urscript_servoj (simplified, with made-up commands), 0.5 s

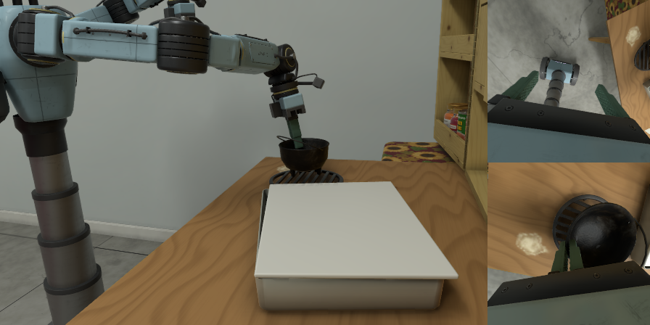R joints 78 55 -86 77 72 -81 -133, 532 -437 1015, 11 -18 -98, -38 -91 12, 6. L joints 108 4 -82 78 -74 102 -103, 420 -44 1269, 0 0 -100, 0 -100 0, 110. Torso joints 405. Camera -91 -1210 1248, 49 83 -27, 85 -53 -7
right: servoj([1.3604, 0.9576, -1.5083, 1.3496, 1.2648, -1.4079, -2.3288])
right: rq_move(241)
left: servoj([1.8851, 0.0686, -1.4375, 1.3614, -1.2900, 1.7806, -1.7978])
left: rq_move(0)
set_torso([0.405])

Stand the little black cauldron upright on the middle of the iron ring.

right: servoj([1.3519, 0.9504, -1.5111, 1.3406, 1.2568, -1.4023, -2.3286])
right: rq_move(254)
left: servoj([1.8850, 0.0698, -1.4373, 1.3636, -1.2898, 1.7803, -1.7967])
